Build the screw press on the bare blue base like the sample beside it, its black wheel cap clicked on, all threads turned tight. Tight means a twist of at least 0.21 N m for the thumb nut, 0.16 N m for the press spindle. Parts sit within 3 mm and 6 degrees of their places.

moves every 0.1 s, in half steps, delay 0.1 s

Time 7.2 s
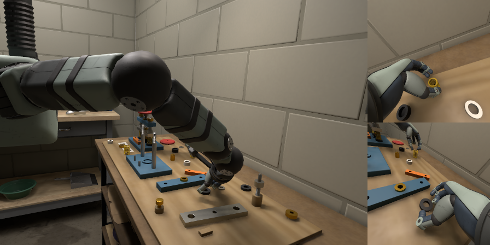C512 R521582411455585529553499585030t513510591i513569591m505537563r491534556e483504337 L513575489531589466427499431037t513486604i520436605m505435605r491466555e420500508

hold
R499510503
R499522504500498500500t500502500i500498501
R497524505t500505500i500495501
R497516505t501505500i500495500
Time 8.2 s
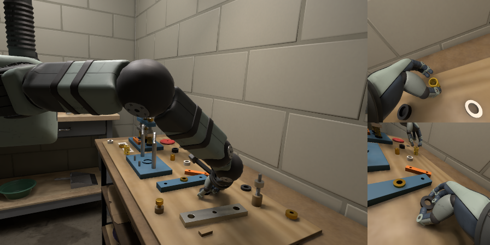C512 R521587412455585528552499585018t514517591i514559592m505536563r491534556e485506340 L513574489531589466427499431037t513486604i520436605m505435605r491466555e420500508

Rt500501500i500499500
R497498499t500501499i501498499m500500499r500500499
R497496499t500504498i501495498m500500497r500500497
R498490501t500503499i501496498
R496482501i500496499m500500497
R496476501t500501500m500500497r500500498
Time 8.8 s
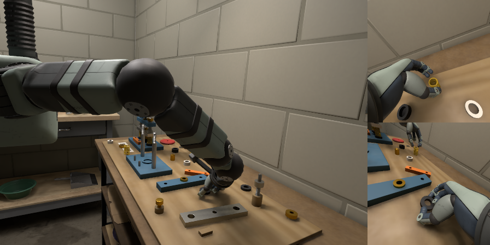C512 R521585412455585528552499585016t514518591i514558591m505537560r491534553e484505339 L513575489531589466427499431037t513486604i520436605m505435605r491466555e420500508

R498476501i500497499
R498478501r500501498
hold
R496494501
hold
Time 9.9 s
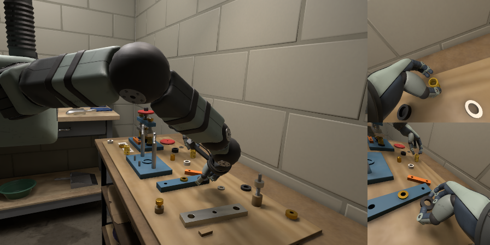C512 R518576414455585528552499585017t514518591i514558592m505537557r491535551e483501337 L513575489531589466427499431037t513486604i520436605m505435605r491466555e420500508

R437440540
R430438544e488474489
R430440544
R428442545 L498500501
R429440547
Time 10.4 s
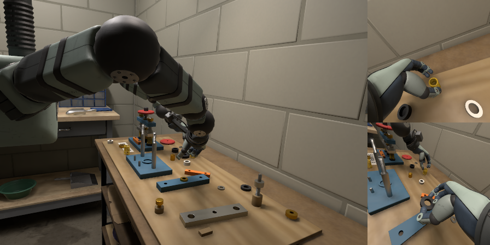C512 R501561425455585528552499585017t514518591i514558592m505537557r491535551e479493333 L513574489531589466427499431037t513486604i520436605m505435605r491466555e420500508

R429440547
R429442547
R431446546t500502499i501496499m500500499
R434454543
R446470535t499501499
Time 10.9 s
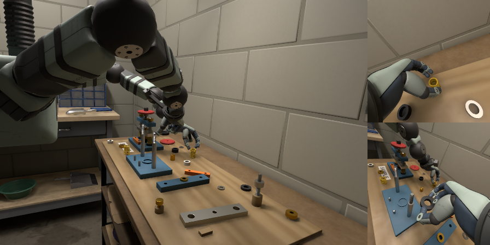C512 R482546438455585528552499585016t514518591i514558592m505537557r491535551e477482338 L513575489531589466427499431037t513486604i520436605m505435605r491466555e421500508

R460486526
R475500514i500496499m500500501
R485508507
hold
hold
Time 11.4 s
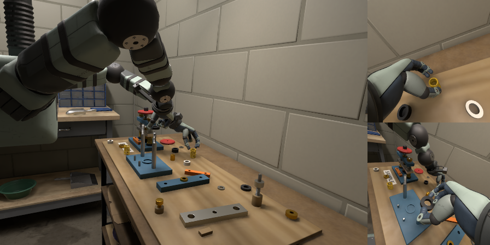C512 R476545442455585528552500585017t514518591i514558592m505537557r491535551e477480341 L513575489531589466427499431037t513486604i520436605m505435605r491466555e421500508

hold
R498504501
R498512501
R498526501
R499538503
R498544501
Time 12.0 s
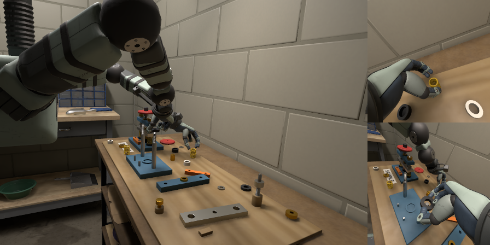C512 R476548442455585528552500585017t514518591i514558592m505537557r491535551e478481342 L513575489531589466427499431037t513486604i520436605m505435605r491466555e421500508

R498542501
R497532499
R497520499e508518506
R496512499e507516502
R496508501
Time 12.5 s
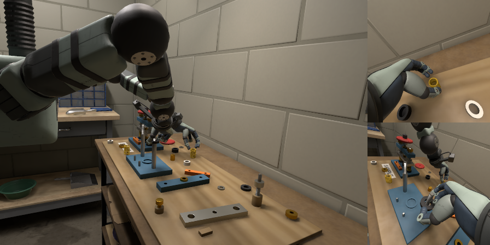C512 R477558442455585528552500585017t514518591i514558592m505537557r491535551e481486344 L513575489531589466427499431037t513486604i520436605m505435605r491466555e421500508

hold
R498500501
hold
R497498499
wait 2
Rt501501500
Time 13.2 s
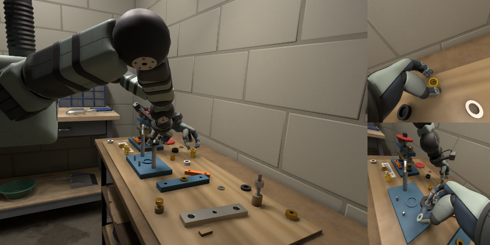C512 R477559442455585528552500585017t514518591i514558592m505537557r491535551e482487344 L513575489531589466427499431037t513486604i520436605m505435605r491466555e421500508

R497498499
hold
R497500499
hold
hold
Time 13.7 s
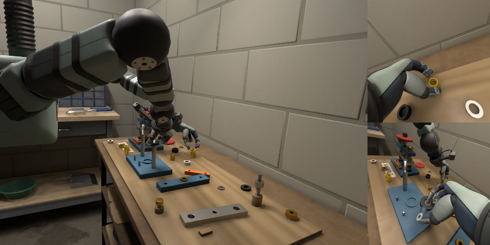C512 R477559442455585528552499585017t515518591i514558592m505537557r491535551e482487344 L513575489531589466427499431037t513486604i520436605m505435605r491466555e421500508

R497516499
R497536499
R498560501
R498576501
R497578499
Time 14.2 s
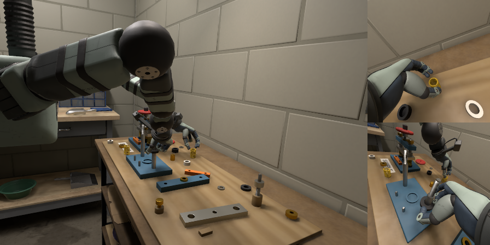C512 R477569442455585528552500585017t515518591i514558592m505537557r491535551e484491346 L513575489531589466427499431037t513486604i520436605m505435605r491466555e421500508

R496568499
R496544499
R497524499
R497508499
hold
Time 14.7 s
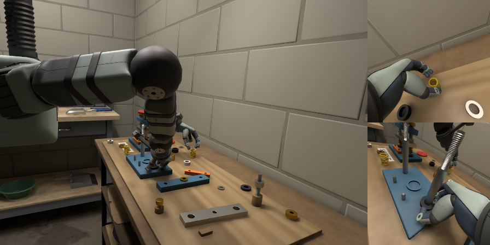C512 R477582442455585528552500585017t515518591i514558592m505537557r491535551e487500350 L513575489531589466427499431037t513486604i520436605m505435605r491466555e421500508

hold
Ri500498499 L499512503
Rt501500500i500499500 L501524504t500498500i500502500m500502500
R498496501t500499500i500501500 L499524504t500495500i500505500m500505500
R498494501 L499514503i500505500m500505500
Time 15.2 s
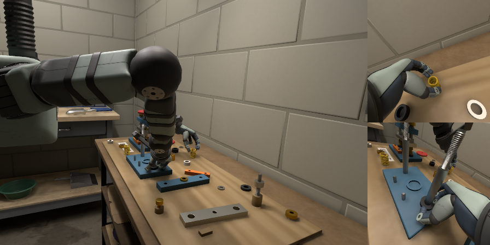C512 R477582442455585528552500585017t515518591i514559592m505537557r491535551e487500350 L513578489531589466427499431035t513485604i520437605m505436605r491466555e421502508

R496494499t499498500i500501500 L498506501t500495500i500505500m500505500
R496494499i500501500 Lt500496500i500505500m500505500
Rt499495500i499505500 Lt500496500i500505500m500505500
Rt498493500i499510499m500500502r500499502 Lt500496500i500505500m500505500
Ri499508499m500500504r500499504 Lt500501500i500506500m500501500
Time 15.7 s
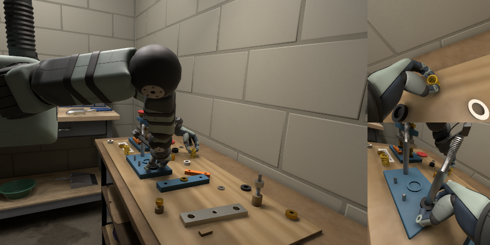C512 R476581442455585528552499585023t514513591i513563592m505537558r491535551e487499350 L514579490531589466427499431022t513479605i520444606m505444606r491466555e421503507

Rt499498499 Lt500496499i500502499m500502499
Ri500501500m500500503r500500503 Lt501490498i499502499m500503499r500500498
L496488499t501488497i499502498m500504498
L497478499t501491498i499503499m500503499r500500497
L498470501i499505499m500505498
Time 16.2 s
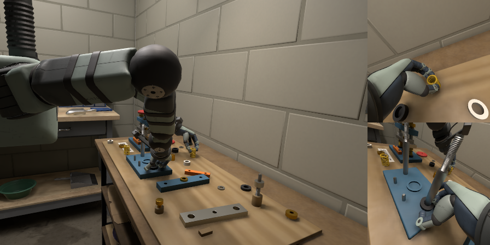C512 R477581442455585528552499585030t513510591i513569591m505536562r491534555e487499350 L513577490531589466427499431020t513477604i520445605m506444605r491466553e421502507

L498472501r500500498
L498482501t500492498r500500498
L497494499502502499500
Lr500500498
hold
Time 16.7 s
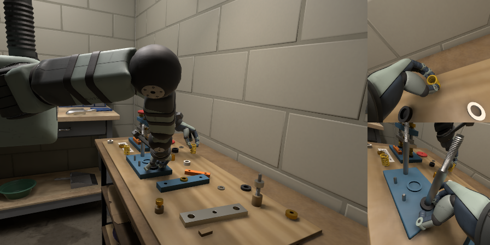C512 R477581442455585528552499585030t513510591i513569591m505536562r491534555e487499350 L514574490531589466427499432020t513478604i520445605m506445605r491466551e421500508

R500498500 L496496499i500504499r500499498
R506492498500504500500 L491490492
R515486495500508500500 L484484484
R532478489500514500500 L473472469500502500500e490488508
R551474483500520500500 L462460456500504500500r500499499e487476506
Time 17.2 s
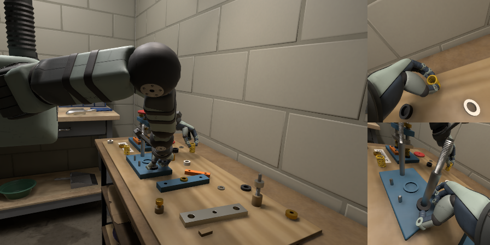C512 R479579442456585530555500583030t513510591i513569591m505536562r491534555e486499349 L512572487531589466427500432020t513478604i520446605m506445605r491465548e420498508

R571470479500528500500 L454448444500504500500e484464503
R585472476500534500500 L448442433500506500500
R592478474499536498500 L445440430498506501500
R592488474499536498500 L446438431498506501500
R591500476500536500500 L444440432
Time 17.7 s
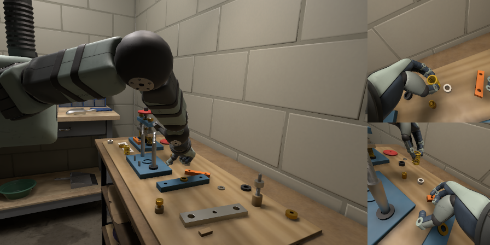C512 R501573436466585541576500565030t513510591i513569591m505536562r491534555e484496342 L499558471530589464424499435020t513478604i520446605m506445605r491464548e416488508

R591510476500536500500 L444440432500506500500t502490498i499505499
R591516474500538500500e506518506 L443440430500506500500t502491498i499504499
R591516474499538498500e508518512 L446440431501506502500t501492498
R591516474499536498500e510518518 L447444433501506502500
R592516478499536498500 L448452437t501490498i499505499
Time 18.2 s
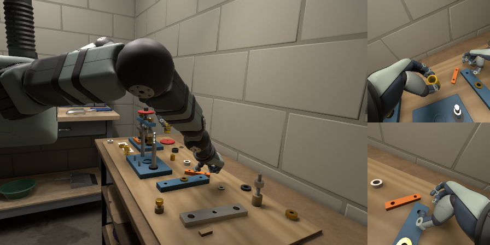C512 R528576428482585550594500533030t513510591i513569591m505536562r491534555e485499343 L484541452527589463420499440020t513478604i520446605m506445605r491464547e412472500

R592518478499536498500 L456468449500504500500t501491498i500504499
R590516479500536500500 L467484463500504500500
R580516480500534500500 L480500477
R566512483499528498500 L490508489
R546508487499520498500 L494506496
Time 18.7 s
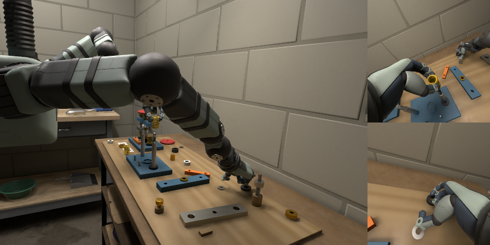C512 R551581423498584553600500503030t513510591i513569591m505536562r491534555e488504351 L477538443527589463419500441020t513478604i521446606m506445605r491464547e412467494

R529504493499514498500 L496502499
R511500496
R502496499
hold
hold
hold
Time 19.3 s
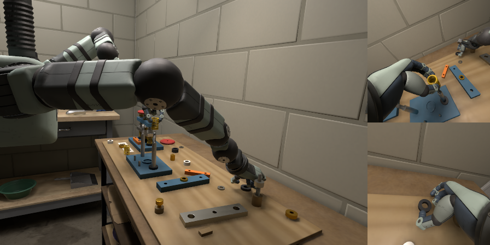C512 R556582421502585553600500497030t513510591i513569591m505536562r491534555e488505353 L477538442527589463419499441020t513478604i521446606m506445605r491464547e412467494

hold
hold
R497498503
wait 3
L496504499
L496510499503500501500
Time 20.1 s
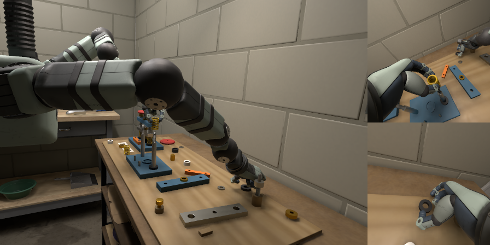C512 R556582422502585553600500497030t513510591i513569591m505536562r491534555e488505353 L477538443527589463419499441020t513478604i521446606m506445605r491464547e412467494

L496524499
L498538501502500499500e523526499
L498546501e525530500
L496544501502500499500e525528498
L496532501
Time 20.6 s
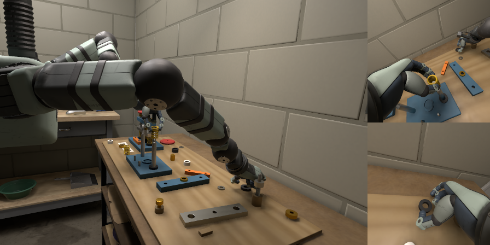C512 R556582422502585553600500497030t513510591i513569591m505536562r491534555e488505353 L477547442526590464419500441020t513478604i521446606m506445605r491464547e416471493

L496520501
L496512499
L496508499
hold
L498500501
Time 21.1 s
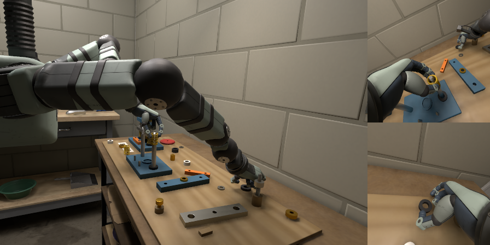C512 R556582422502585553600500497030t513510591i513569591m505536562r491534555e488505353 L477552442526590465419501441020t513478604i521446606m506445605r491464547e419474492

hold
hold
L496514501
L496534501
L496556501
L498570501
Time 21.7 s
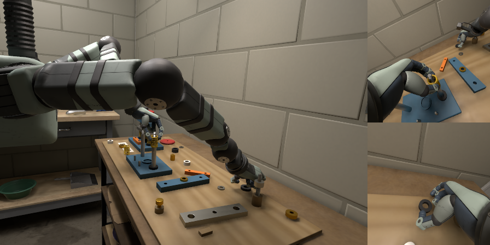C512 R556582422502585553600500497030t513510591i513569591m505536562r491534555e488505353 L477557442526590465419501441020t513478604i521446606m506445605r491464547e422478491

L498572501
L496562501
L496540499e515538506
L496520501e507526508
L496506501e502510506
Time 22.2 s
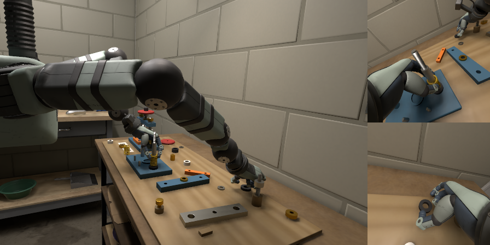C512 R556582422502585553600500497030t513510591i513569591m505536562r491534555e488505353 L477572442526590465419501442020t513478604i521446606m506445605r491464547e427487491

hold
Lt500490498i499505498m499504499
Lt500489497i498506498m499505499
R498500501 Lt500492498i499505499m500504499
R498510501 Lt500497500i500502500m500501500
R498522501t500502500i500498500 Lt500501500i501500500m501500500
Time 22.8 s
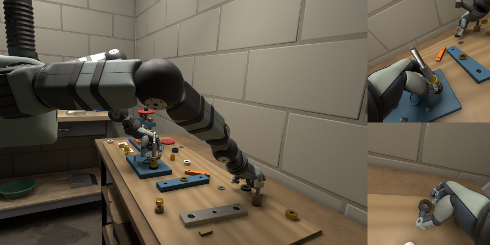C512 R556582422502585553600500497030t513510591i513569591m505536562r491534555e488505353 L477573442526590465419501441020t514478604i520445605m505445605r491464547e428488491

R498524501t501505500i501495500 L498498501i500499500m500499500
R498516501t501505500 L497496499t500501500i500499500
Rt501504500i501495500 L497494499t500501500i500498500m500498500
R496500499t500503500i500495500 Lt500503500i500497500m500497500
Rt500502500i500495500 Lt500506500i500492500m500494500r500501502
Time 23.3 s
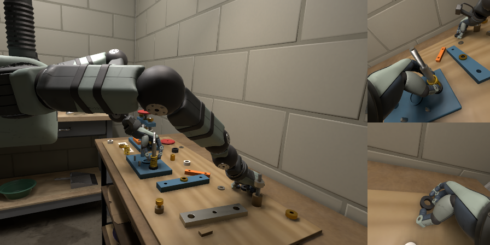C512 R556586422502585553600500497023t514515591i514564591m505536562r491534555e489508354 L477572442526590465419501441024t514480605i521444606m506443606r491464547e428487491

Rt500502500i500495500 Li499492500m500493500r500501504
Rt500502500i501495500 Lt499504500r500502505
Rt500503500i500497500 Lr500501505
Rt499500499i500499499
R498496501t499503499i500497498m500500498r500500498 Lr500500503
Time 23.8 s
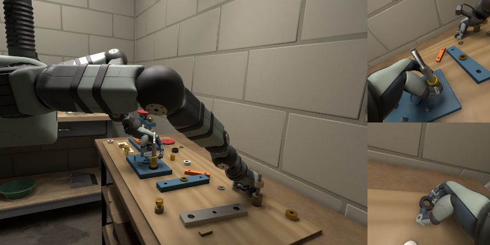C512 R556586422502585553600500497018t514517591i514558592m505536562r491534555e489508354 L477572442526590465419501441038t513486605i520435606m506435606r491466553e428487491

R498492501m500500497
R498482501i500497500r500500497
R496474501t500501500m500500497
R496474501r500500498
R496478501r500501498
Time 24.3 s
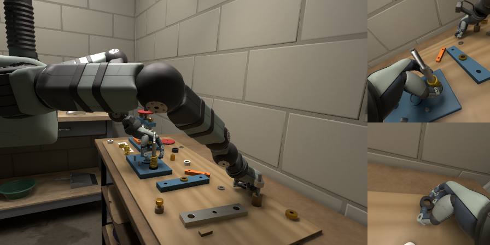C512 R556584422502585553600500497017t514518591i514559592m505536559r491534552e489506354 L477572442526590465419501441038t513486605i520435606m506435606r491466556e428487491

R498486501
R498492501
hold
hold
R487492506500498500500 L496486501
